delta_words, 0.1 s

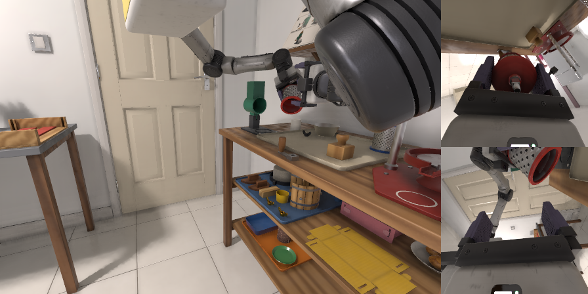R 242 -5 634, -21 0 98, 0 100 0, 93. L 283 33 807, 12 79 -61, 68 -51 -53, 69. Base. Camera 953, 0 29 96, 100 0 0

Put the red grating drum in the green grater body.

R right 0 L left 28 up 14 near 1 tipnear 10 ccw 10 tipleft 11 close 10 B500500500
